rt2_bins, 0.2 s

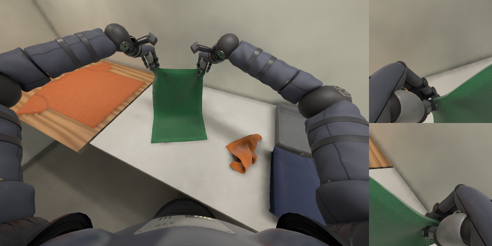R 706 -72 241, 17 20 -96, 97 14 20, 0, tips 14 40 125, 22 51 126, 5 51 127, -12 47 122, -28 49 110. L 702 138 266, 17 -21 -96, -97 14 -20, 0, tips 15 -47 123, 22 -56 127, 5 -48 122, -12 -47 121, -28 -49 109. Base. Head 0 52. Camera 126 0 567, 62 0 -78, 0 -100 0

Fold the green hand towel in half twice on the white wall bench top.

0 139 128 113 128 128 128 255 128 128 128 128 128 128 128 128 128 128 128 128 128 128 128 141 128 113 128 128 128 255 128 128 128 128 128 128 128 128 128 128 128 128 128 128 128 128 128 128 128 128
